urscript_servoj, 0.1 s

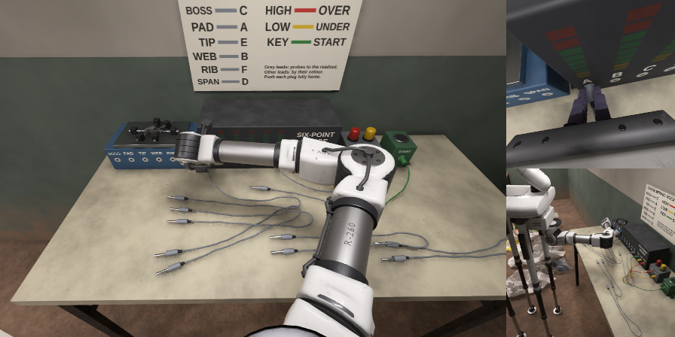R joints 14 93 -96 109 -130 76 82, 739 352 853, 61 21 -76, 35 -94 2, 13. Torso joints 569. Base. Head 20 44. Camera 248 28 1365, 68 24 -69, 34 -94 0
servoj([0.2502, 1.6168, -1.6720, 1.9093, -2.2658, 1.3259, 1.4272])
rq_move(226)
set_torso([0.569])
set_base([0.000, 0.000, 0.0000])
set_head([0.3417, 0.7609])

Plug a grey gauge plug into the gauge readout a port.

servoj([0.2504, 1.6168, -1.6727, 1.9105, -2.2681, 1.3263, 1.4291])
rq_move(191)
